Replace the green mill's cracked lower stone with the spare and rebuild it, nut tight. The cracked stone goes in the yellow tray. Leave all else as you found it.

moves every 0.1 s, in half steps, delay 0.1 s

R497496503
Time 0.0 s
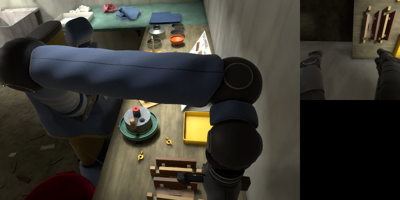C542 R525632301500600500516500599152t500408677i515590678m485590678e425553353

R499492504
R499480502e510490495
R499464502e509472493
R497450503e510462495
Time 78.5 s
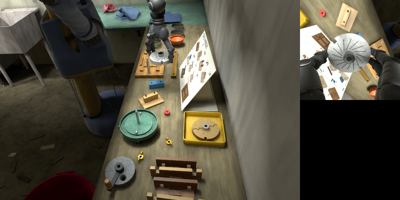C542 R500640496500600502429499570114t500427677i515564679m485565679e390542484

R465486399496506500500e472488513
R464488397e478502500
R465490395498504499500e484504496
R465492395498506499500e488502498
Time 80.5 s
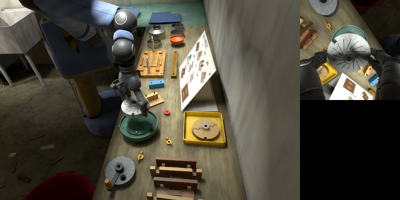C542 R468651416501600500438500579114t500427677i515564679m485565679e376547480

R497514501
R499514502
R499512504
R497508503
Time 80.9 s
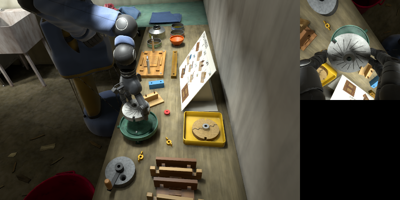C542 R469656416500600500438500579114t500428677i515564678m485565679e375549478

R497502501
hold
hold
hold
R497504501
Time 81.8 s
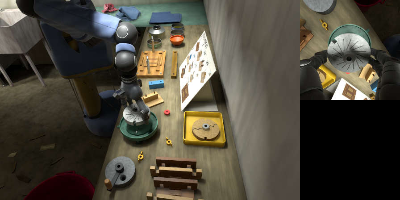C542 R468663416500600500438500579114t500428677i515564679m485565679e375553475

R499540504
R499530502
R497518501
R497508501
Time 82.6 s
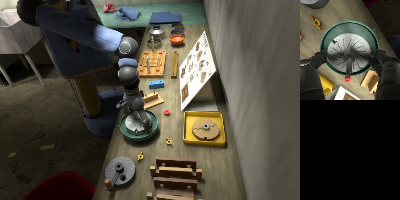C542 R469676416500600500438500579114t500428677i515564678m485565679e375559471

hold
R497502501t500521501i500484500m500484500
R497500501t500501500i500500501m500500501
Rt500499500i500501500m500501500
Rt500498500i500502500m500502500
Rt500497500i500503500m500503500
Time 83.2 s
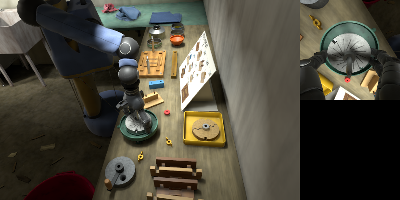C542 R469676416500600501438500579118t500426676i515566679m485567679e375559470

Rt500494500i500508500m500508500
Ri500509500m500509500
Rt500498500m500506499
Rt500501500
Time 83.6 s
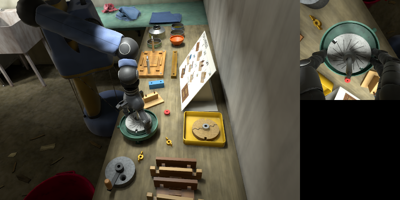C542 R468676416501600500438500579132t500421677i515574679m485575679e374559470

R499496502
R499484504i500502499
R497466503
R496444494
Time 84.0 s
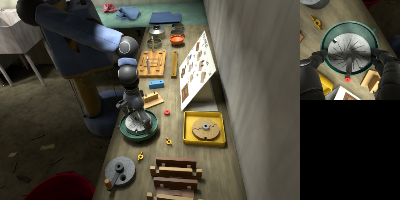C542 R468673416501600500438500579132t500422676i515576678m485576678e374558472

R492428482t500498500i500502500m500502500
R484440456500496500500t500495500i500505500m500506500
R475466429500492500500
R469490412499492502500
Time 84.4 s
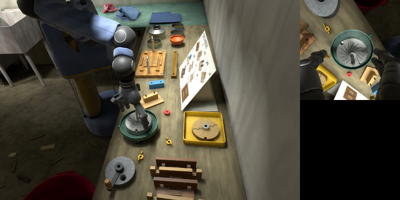C542 R466662409501600500436501577139t500418676i515580678m485580678e376553475

R467502406499492502500
R466506408498492499500
R467506411498492499500
R467506411498492499500
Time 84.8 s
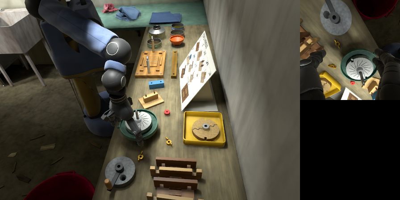C542 R458663386501600501431500572143t500417676i515582678m485582678e387556473

R468508409497492501500
R468508413497492501500
R472506426498492499500
R479502443
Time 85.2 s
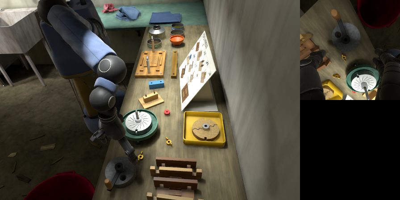C542 R452665366501600501426500568143t500417676i515582678m485582678e398562468

R484500464497498501500
R492498482
hold
R497498501498500499500
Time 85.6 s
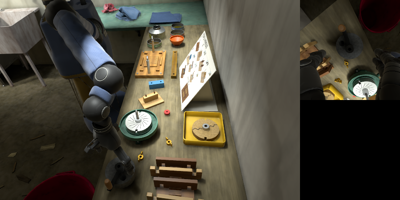C542 R450666361500600501426500567143t500417676i515582678m485582678e402565467

hold
R497498503
R499510504
R499524502
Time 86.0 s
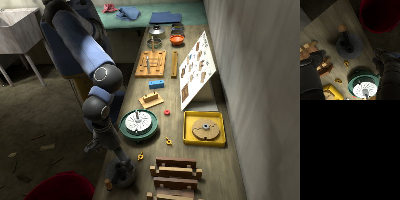C542 R450667361500600500426500567143t500417676i515582678m485582678e401565467

R499548502
R499568502
R499572502
R499564502
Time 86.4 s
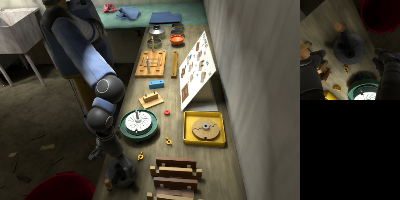C542 R451681361500600500426500567143t500417676i515582678m485582678e398571463

R499548504
R499530504t500505500i500497500m500497500
R499514502t500513500i500488500m500488500e503530486
R499504502t500513500i500487500m500487500
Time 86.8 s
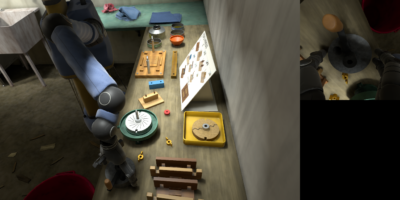C542 R451689361500600500426500567138t500420676i515580678m485580678e397575461

Ri500487500m500488500
Rt500501500i500488500m500487500
Rt500500502i500496501m500496501
Rt500516503i500486502m500486502
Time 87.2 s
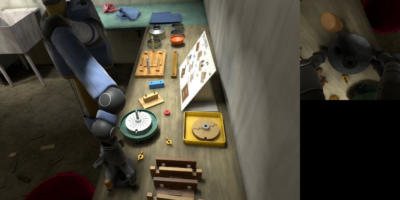C542 R451689361500600500426500567118t500427676i515567678m485567678e396576460

Rt500534502i500477501m500478501
Rt500537500i500474500m500474500
Rt500541498i500469499m500469499
Rt500541497i500468498m500468498
hold
R499484504t500539497
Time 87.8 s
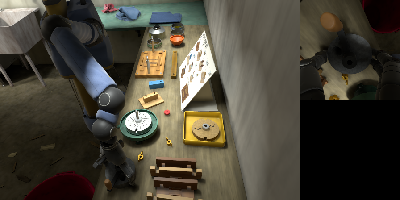C542 R451689361500600500426500567115t500429677i515566678m485566678e396576460

R499466504
R497436503
R497406503
R499384508
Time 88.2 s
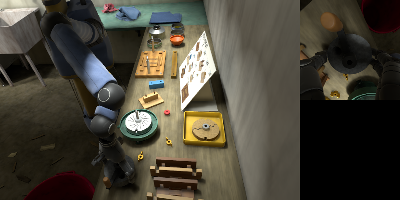C542 R451682361500600500426500567115t500429677i515566678m485566678e396573462

R501384513500498500500
R507396528500496500500
R515410546500496500500
R520424567500494500500
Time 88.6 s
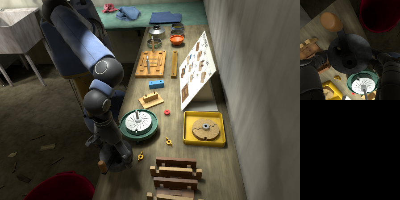C542 R453658367500600500424500565115t500429677i515566678m485566678e399558472

R522440583500494500500
R526452591500492500500e473470522
R528458591500492500500e476476519
R528462590503492499500e483474523
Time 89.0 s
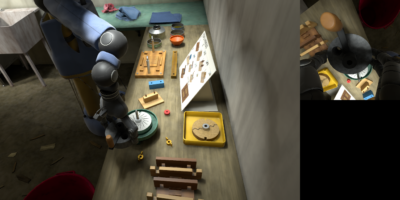C542 R458649383500600499421501561115t500429677i515566678m485566678e392549478

R528460591503492499500e486472525
R527460593502492501500e486472525
R527464593502492501500e488476521
R524484584503492499500e488490510
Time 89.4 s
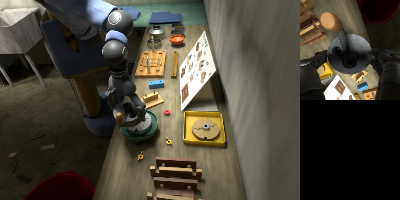C542 R464643403500600499418500557115t500429677i515566678m485566678e385541485

R522506572503492499500e487504500
R515520546e494514487
R506522519e501518481
R500512506e506514485
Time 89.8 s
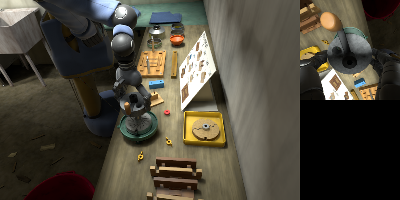C542 R468647416500600500415500553115t500429677i515566678m485566678e379541486

R497498503e508510490
Re508506495
hold
hold
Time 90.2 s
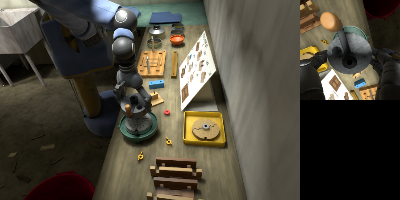C542 R468648416500600500415500553115t500429677i515566678m485566678e379541485

hold
R498498499
R498506499
R497512501
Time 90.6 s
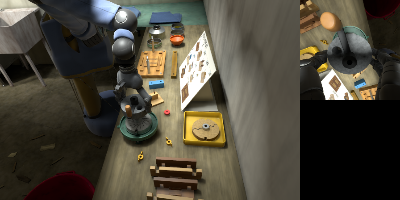C542 R469650416500600500415500553115t500429677i515566678m485566678e379542484

R499512504
R499510504
R497506501
R497498501
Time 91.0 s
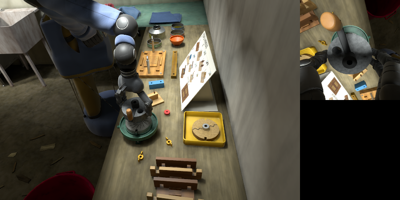C542 R469655416500600500415500553115t500429677i515566678m485566678e379544482

hold
R497488503
hold
hold
hold
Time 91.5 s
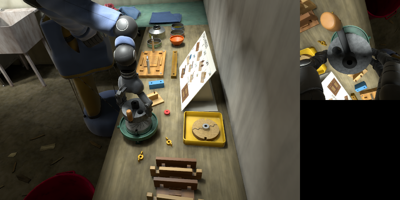C542 R469655416500600500415500553115t500429677i515566678m485566678e379544482

R499504502
R497522503
R497536503
R497538501
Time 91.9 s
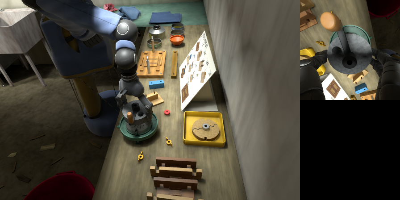C542 R468660416500600500415500553115t500429677i515566678m485566678e378546481

R499528502
R499516502
R497508501
R497506501
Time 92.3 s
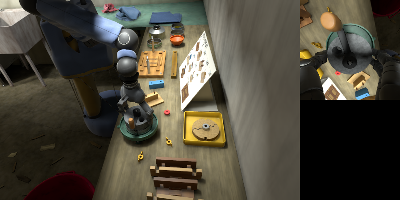C542 R469668416500600500415500553115t500429677i515566678m485566678e378551477

R497500501
hold
R499496502
hold
R499502502t500529501i500476500m500476500
Rt500510501i500492501m500492501
R497500501t500499500i500501500m500501500
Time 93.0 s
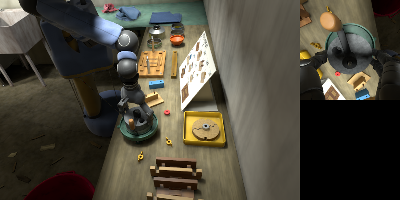C542 R469669416500600500415500553115t500429677i515566678m485566678e378551476

Rt500498500i500502500m500502500
Rt500497500i500503500m500503500
Rt500496500i500503500m500503500
R499496504t500494500i500508500m500508500
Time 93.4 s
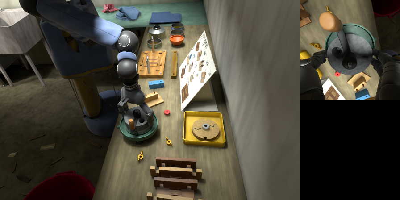C542 R469669415500600500415500553123t500425677i515570678m485570678e378551476

Rt500496500i500507500m500506500
Rt500499500
R497496501
R497482501
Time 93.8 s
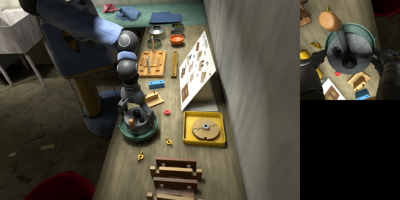C542 R469669416500600500415500553132t500421676i515576678m485576678e378551476

R499464502t500501500
R500436504
R504416508t500505500i500498500m500498500
R526424522t500513500i500490500m500489500
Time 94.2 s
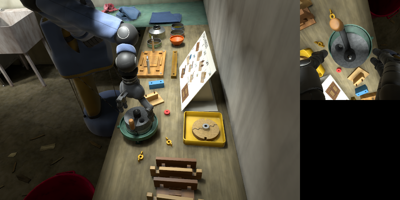C542 R469657416500600500415500553130t500423676i515576678m485575678e379545481

R553450541500502500500i500489500m500488500
R571488554i500489500m500488500
R576520558500502500500t500504500i500489500m500488500
R576536558t500504500i500488500m500488500
